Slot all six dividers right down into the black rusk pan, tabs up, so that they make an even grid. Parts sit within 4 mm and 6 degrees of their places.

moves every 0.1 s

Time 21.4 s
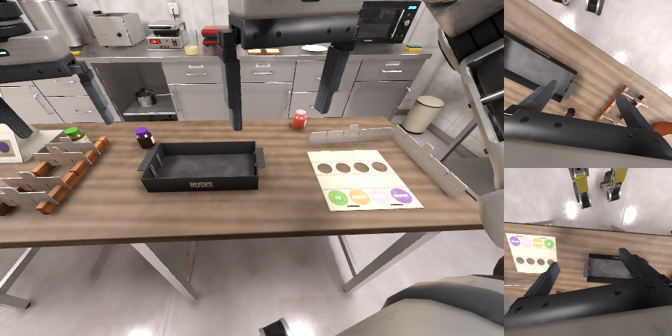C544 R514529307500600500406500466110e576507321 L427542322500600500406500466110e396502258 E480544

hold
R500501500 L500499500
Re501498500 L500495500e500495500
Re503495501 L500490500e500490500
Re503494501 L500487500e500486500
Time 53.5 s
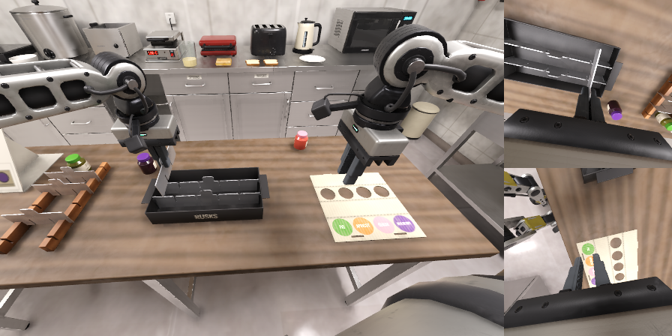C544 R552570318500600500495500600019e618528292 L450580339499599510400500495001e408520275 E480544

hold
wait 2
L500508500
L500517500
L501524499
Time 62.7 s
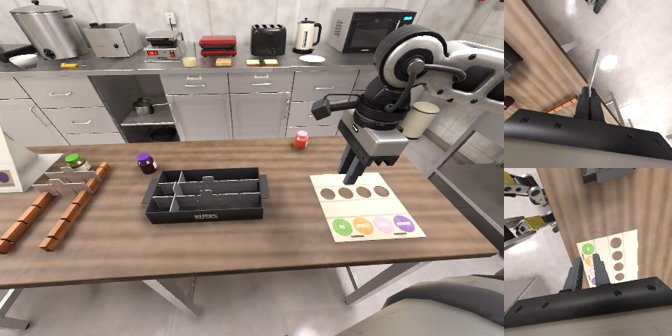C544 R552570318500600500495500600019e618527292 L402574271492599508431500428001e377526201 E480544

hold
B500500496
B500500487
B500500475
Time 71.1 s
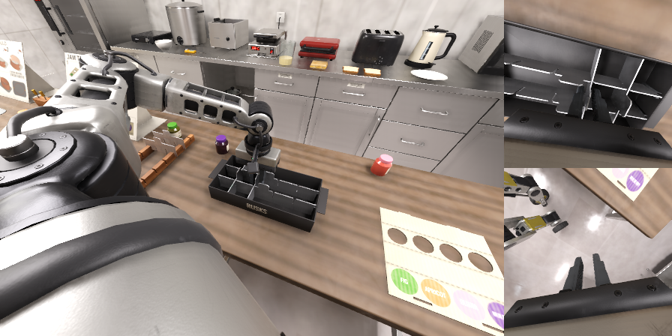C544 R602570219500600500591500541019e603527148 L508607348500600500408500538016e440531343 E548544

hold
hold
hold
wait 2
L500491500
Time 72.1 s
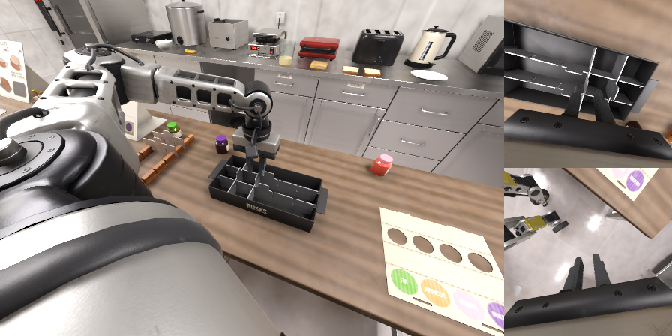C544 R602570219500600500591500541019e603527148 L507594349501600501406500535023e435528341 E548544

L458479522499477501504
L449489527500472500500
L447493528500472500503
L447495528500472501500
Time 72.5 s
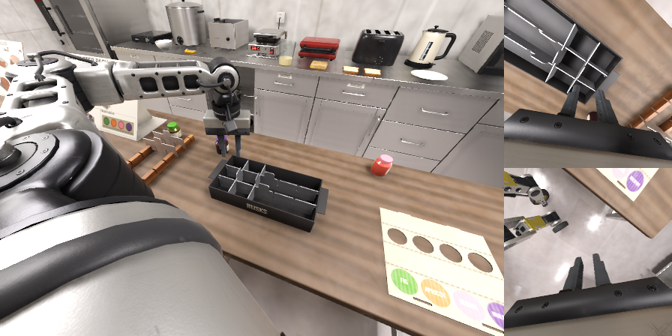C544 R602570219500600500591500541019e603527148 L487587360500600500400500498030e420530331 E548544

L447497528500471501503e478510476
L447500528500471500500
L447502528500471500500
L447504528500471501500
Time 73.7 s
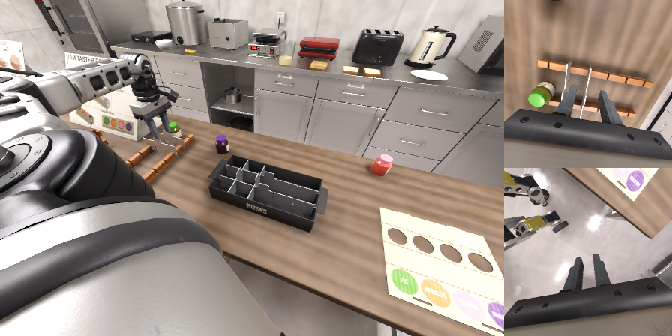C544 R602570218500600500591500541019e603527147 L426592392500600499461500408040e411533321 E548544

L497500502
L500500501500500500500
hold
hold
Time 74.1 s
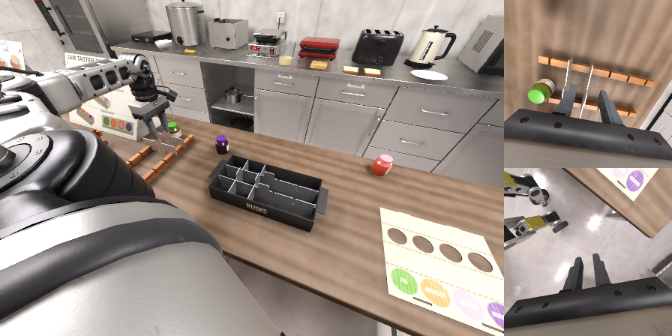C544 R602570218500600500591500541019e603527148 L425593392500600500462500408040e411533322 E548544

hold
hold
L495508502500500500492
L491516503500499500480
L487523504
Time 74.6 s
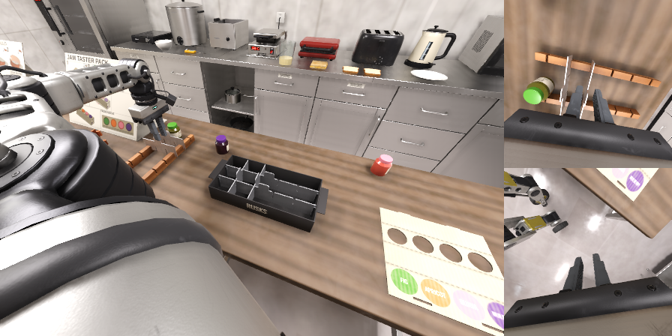C544 R602570219500600500591500541019e603527148 L423597393500600499462500407020e412533322 E548544

L485526505501500500493
L487523505
L491516504
L494508502
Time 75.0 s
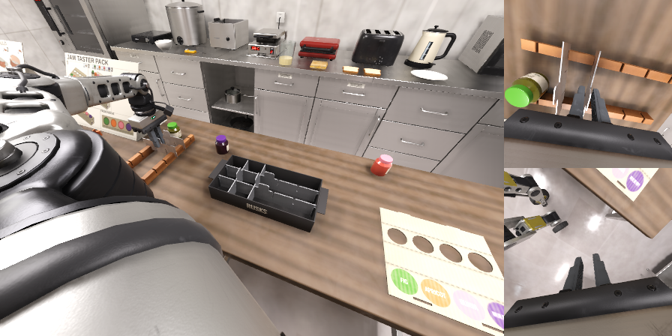C544 R602570219500600500591500541019e603527147 L418606395500600500462500407013e414532325 E548544

hold
L500500500
L501500500500500500487
hold
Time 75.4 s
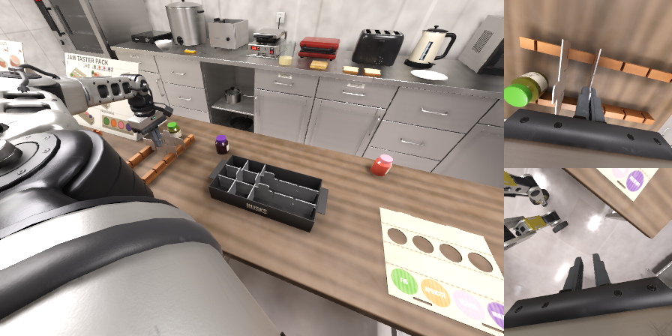C544 R602570219500600500591500541019e603527148 L418606395500600500462500407001e414532325 E548544

hold
L500500500
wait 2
L500491500e498504498
L500479500
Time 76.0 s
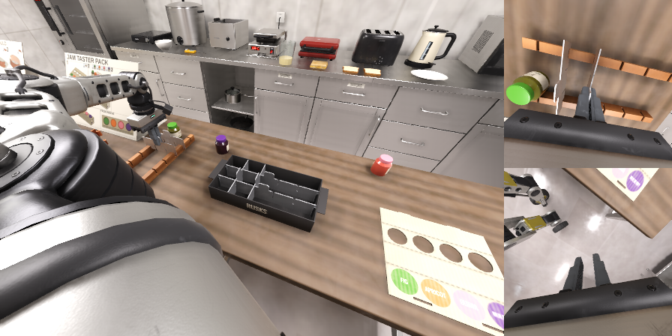C544 R602570218500600500591500541019e603527147 L418603395500600500462500407001e414533325 E548544

L500464500
L502453499
L511450494500504501500
L522456488500510501500
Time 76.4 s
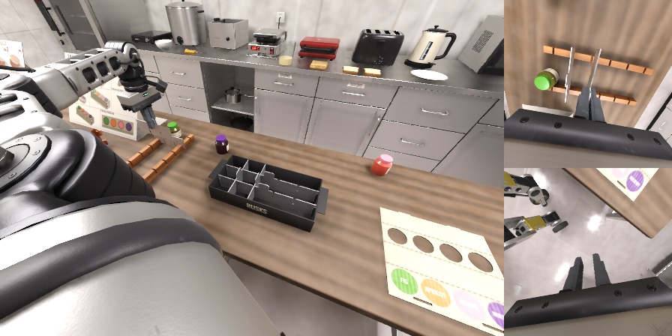C544 R602570219500600500591500541019e603527148 L420586394500600501460501408001e411533322 E548544

L537472481500517501500e494503492
L550489476500522501500e495505493
L556497473500524501500e497503496
L556498471500524501500e500501500
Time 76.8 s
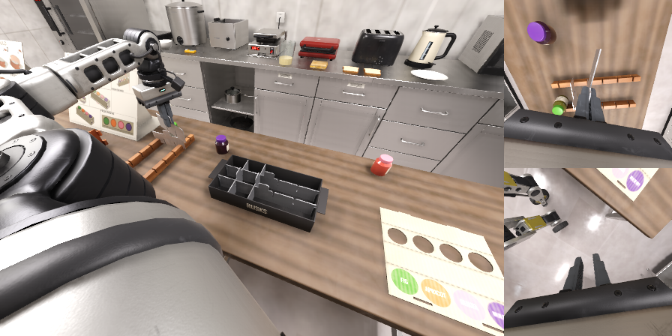C544 R602570218500600500591500541019e603527148 L442578383498600502431500427001e409534319 E548544

L556498471501524501500e503500504
L557499472501525501500
L558500472500525500500
L558500472500524500500
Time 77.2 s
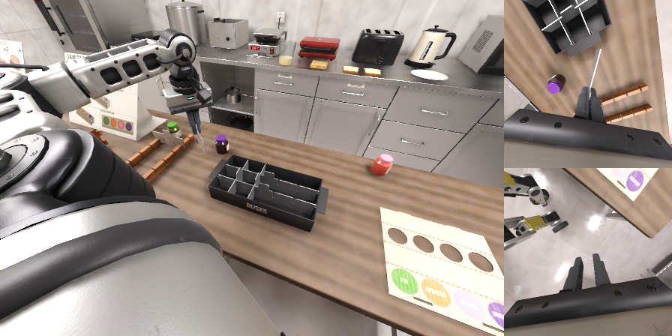C544 R602569219500600500591500541019e603527148 L463577372497600505412500453001e411532322 E548544

L557501472501524500500
L557502471501525500500
L557502471501525500500
L557502472501524500500
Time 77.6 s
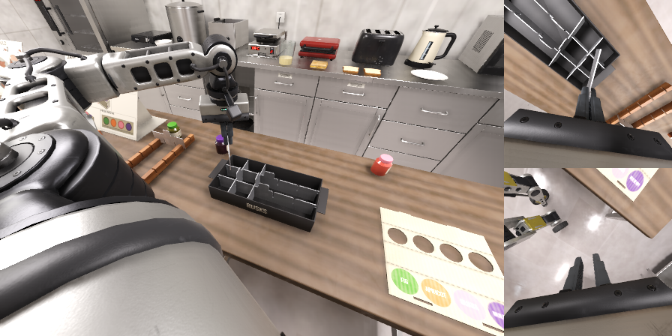C544 R602569219500600500591500541019e603527148 L491578358499600508400500492001e421529332 E548544

L557503473501524500500e537490526
L556503473501524499500e542489525
L552502474501522499500e542487521
L546502477500519499500e539490517
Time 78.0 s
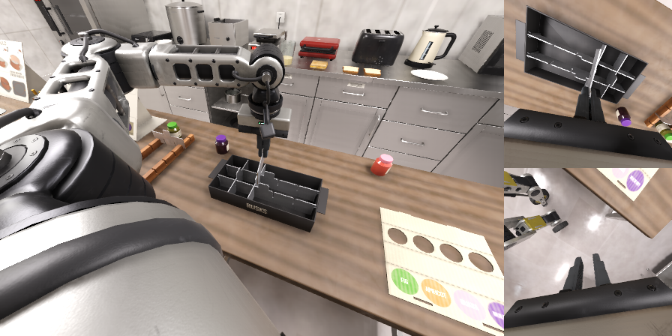C544 R602569218500600500591500541019e603527148 L514579347502599510404499527001e439524343 E548544

L533501484500514499500
L520502490500509500500
L510501495501505499500
L504500498
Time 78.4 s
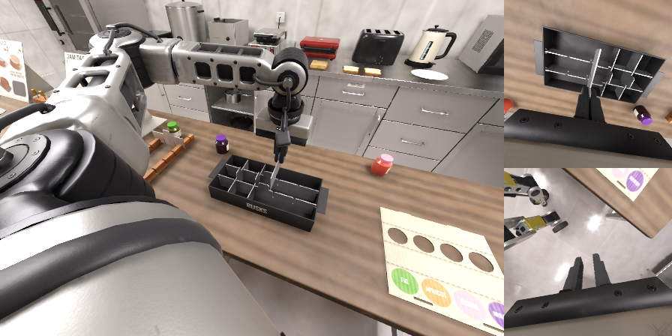C544 R602569219500600500591500541019e603527148 L522579343504599510408500538001e448522346 E548544

hold
hold
L500500500
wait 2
L500508499
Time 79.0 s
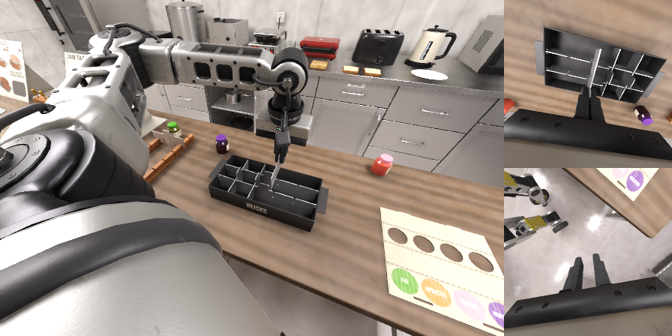C544 R602569219500600500591500541019e603527148 L523580343505599510408500538001e448523346 E548544

L499517499
L499523498499500501500
L499524498
L500520499
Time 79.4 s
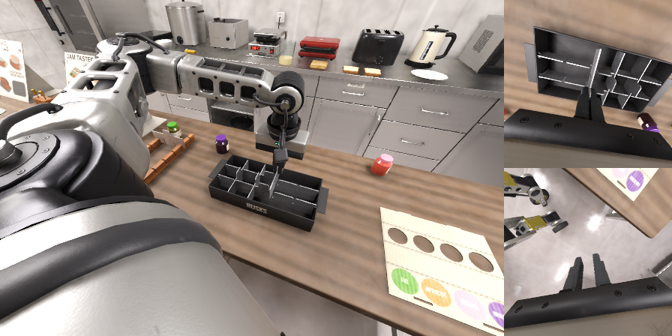C544 R602569219500600500591500541019e603527148 L522589342503600509407500538001e449525346 E548544

L500513499
L500509499
L499508498
L499507497
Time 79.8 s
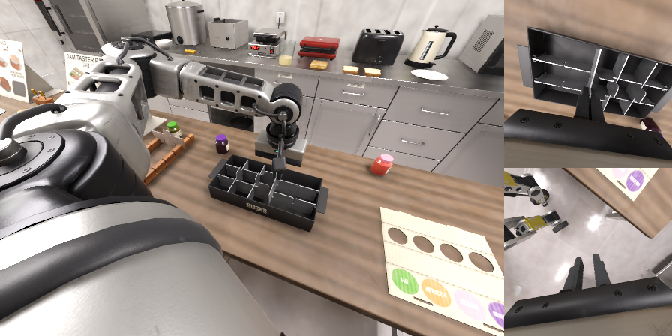C544 R602569219500600500591500541019e603527148 L522594341504600509408500538001e450527346 E548544

L499506497
L499507498
L500508500499500500500
L500510502495500502500
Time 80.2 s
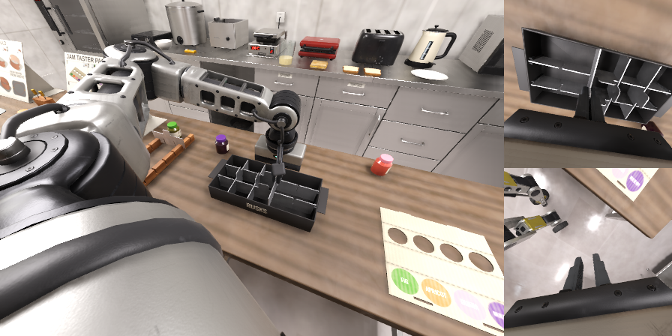C544 R602569219500600500591500541019e603527148 L522597341503600508407500538001e450528346 E548544

L501510503493500503500
L501512502494500502500
L501513502496500501500
L500514501
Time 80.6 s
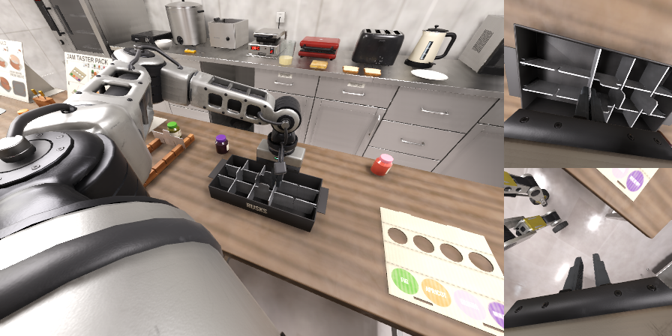C544 R602569219500600500591500541019e603527148 L522602342500600500407500538001e452530347 E548544

L501515500
L500512500
L500508500
hold
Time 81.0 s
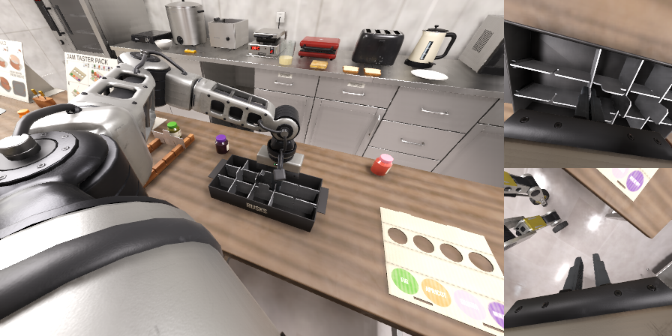C544 R602569219500600500591500541019e603527148 L522607342500600500407500538001e453531347 E548544

L500502500
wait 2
L500501500500500500515
L500500500
hold
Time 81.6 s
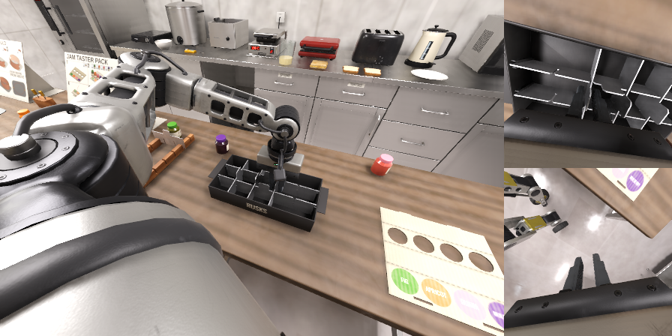C544 R602569218500600500591500541019e603527148 L522607342500600500408500538016e453531347 E548544

hold
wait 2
L500490500
L499479501500500500504
Re500499500 L497465503500499500500e492486498
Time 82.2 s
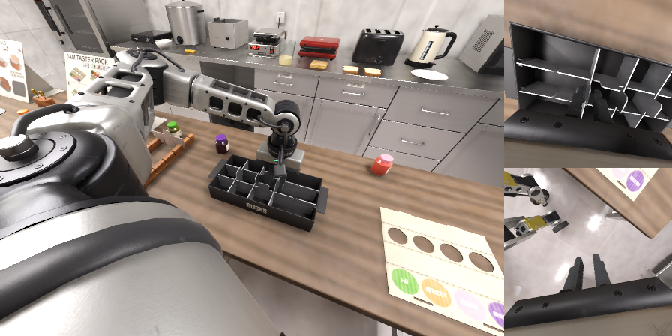C544 R602569219500600500591500541019e603527148 L522602342500600500407500538020e452530347 E548544

L491458506500496500503
L475467516500487500500
L458481527500479501503
L450490533500476501500
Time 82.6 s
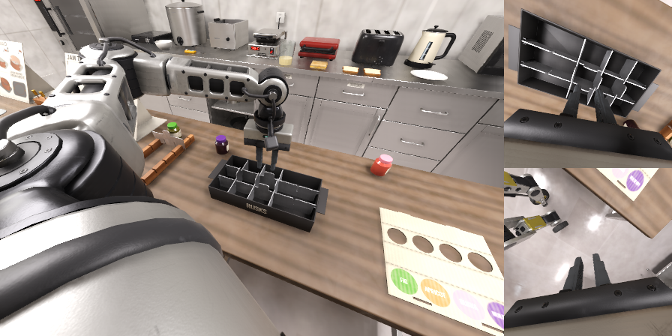C544 R602570219500600500591500541019e603527148 L512589349500600500402500521026e440527343 E548544

L448494534500475500503
L449495534500475500500
L449496534500475501503
L449498534500475501500
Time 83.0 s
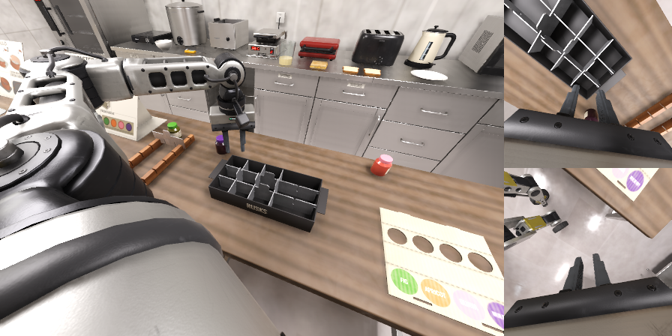C544 R602570219500600500591500541019e603527148 L489586364500600500401500483032e424529334 E548544

L448500534500475500500
L448502534500475500500
L449503534501475501504e489504488
L450504533501475501500e494504493
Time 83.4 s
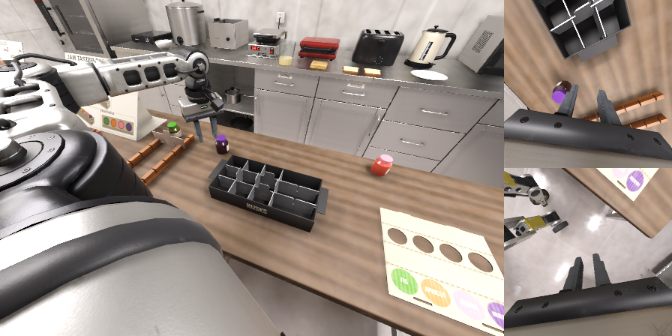C544 R602570219500600500591500541019e603528148 L469587377501600499413500451036e416530328 E548544

L449506533500475500500e498503496
L449508534500475500500
L450509534501476501503
L454508531501478501500
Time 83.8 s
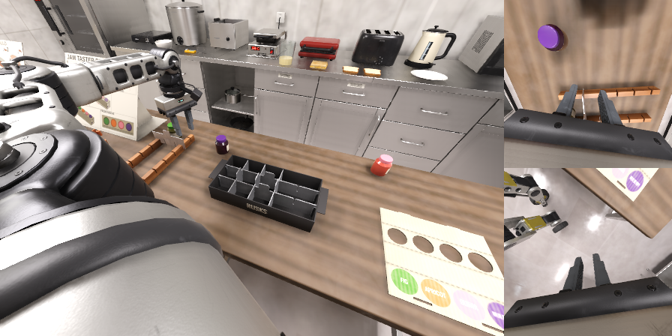C544 R602570219500600500591500541019e603527148 L444590394500600499441500419039e417531328 E548544

L460507528501480500500
L471505520500485501500
L482503513500491501500
L492502507501496500500
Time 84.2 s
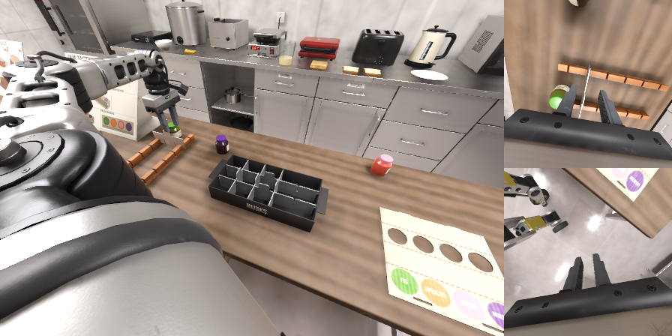C544 R602570218500600500591500541019e603527147 L431592403500600499461499408039e421530332 E548544

L498501503
hold
L500500501500500501500
hold
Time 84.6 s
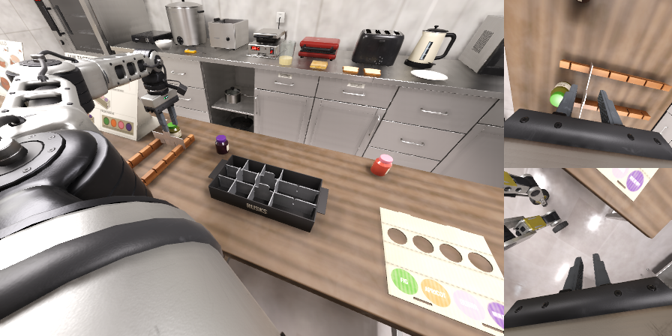C544 R602570218500600500591500541019e603527148 L430592403501600500462500407039e422530332 E548544

hold
hold
L496508501500500500493
L491516503500500500481
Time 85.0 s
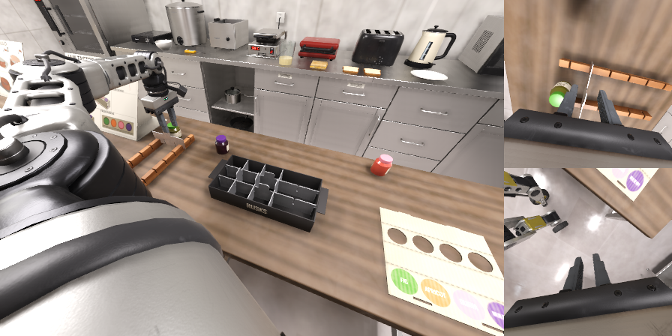C544 R602570219500600500591500541019e603527148 L429595404500600500462500407022e422530333 E548544

L487523505
L486526506500500500494
L487522505
L490516504501500500500
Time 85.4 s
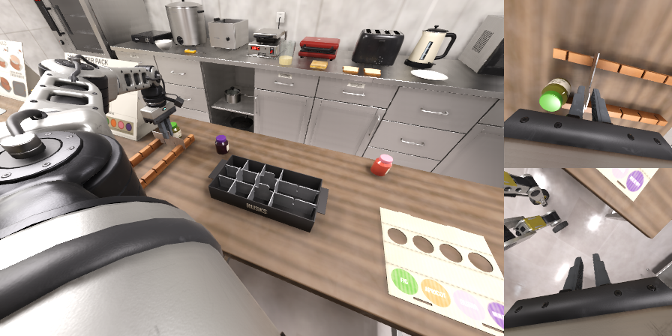C544 R602570219500600500591500541019e603527148 L423605406500600499462500407014e427531336 E548544

L494509503
hold
hold
L500500500500500500486
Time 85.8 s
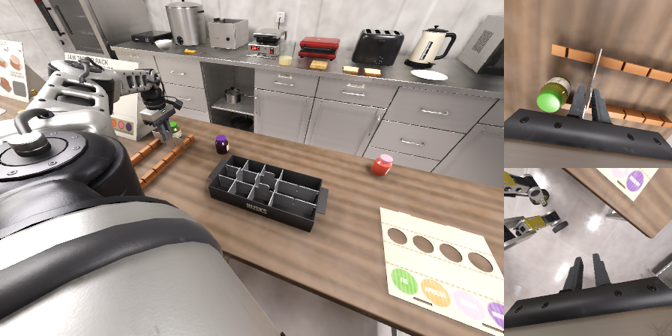C544 R602570219500600500591500541019e603527148 L422606407500600500462500407013e429532337 E548544

L500500500
hold
hold
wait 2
L500490500
